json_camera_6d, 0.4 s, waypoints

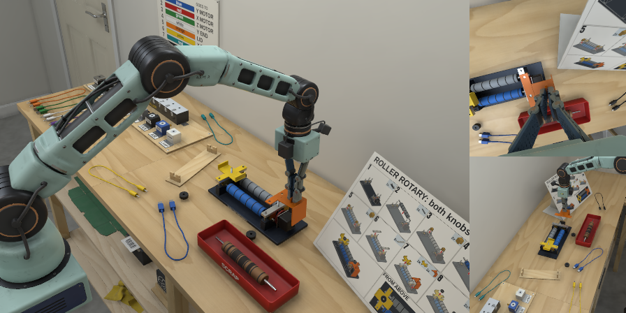R 155 95 1171, 3 86 51, 68 36 -64, 5. Base. Camera 888, 2 -83 -56
{"arm": {"position": [0.155, 0.095, 1.171], "rotation": [0.736, -0.365, 0.570, 0.676, 0.358, -0.644], "gripper": 0.005}, "base": [0.000, 0.000, 0.000]}

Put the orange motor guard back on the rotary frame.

{"arm": {"position": [0.149, 0.107, 1.206], "rotation": [0.761, -0.349, 0.547, 0.648, 0.436, -0.624], "gripper": 0.000}, "base": [0.000, 0.000, 0.000]}
